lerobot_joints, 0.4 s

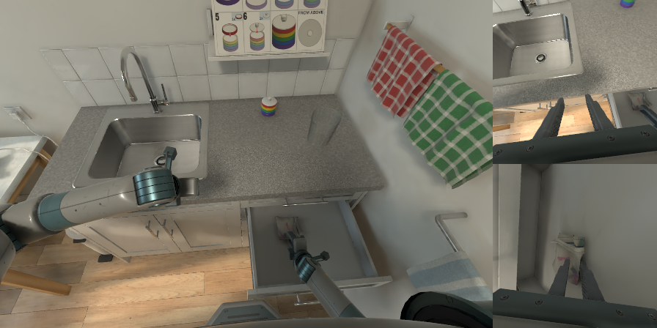R joints -10 12 -20 70 -36 -18 146, 467 -242 644, 71 0 -70, -70 0 -71, 24. L joints 47 39 -74 134 26 -99 81, 512 157 1051, 50 0 -87, 0 -100 0, 50. Torso joints 941. Base. Head -5 52. Camera 129 -6 1659, 61 -5 -79, -9 -100 0
{"right_j1.pos": -10.1, "right_j2.pos": 11.9, "right_j3.pos": -20.3, "right_j4.pos": 70.4, "right_j5.pos": -36.0, "right_j6.pos": -17.5, "right_j7.pos": 146.0, "right_grip.pos": 19, "left_j1.pos": 46.7, "left_j2.pos": 39.4, "left_j3.pos": -74.1, "left_j4.pos": 134.1, "left_j5.pos": 26.5, "left_j6.pos": -98.6, "left_j7.pos": 80.5, "left_grip.pos": 39, "t1.pos": 941.3, "forward.pos": 0.0, "left.pos": 0.0, "turn_left.pos": 0.0, "pan.pos": -5.1, "tilt.pos": 52.1}

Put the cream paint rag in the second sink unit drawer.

{"right_j1.pos": -13.2, "right_j2.pos": 15.3, "right_j3.pos": -24.0, "right_j4.pos": 79.6, "right_j5.pos": -30.0, "right_j6.pos": -25.0, "right_j7.pos": 143.4, "right_grip.pos": 35, "left_j1.pos": 46.7, "left_j2.pos": 39.4, "left_j3.pos": -74.1, "left_j4.pos": 134.1, "left_j5.pos": 26.5, "left_j6.pos": -98.6, "left_j7.pos": 80.5, "left_grip.pos": 39, "t1.pos": 941.4, "forward.pos": 0.0, "left.pos": 0.0, "turn_left.pos": 0.0, "pan.pos": -5.1, "tilt.pos": 52.1}
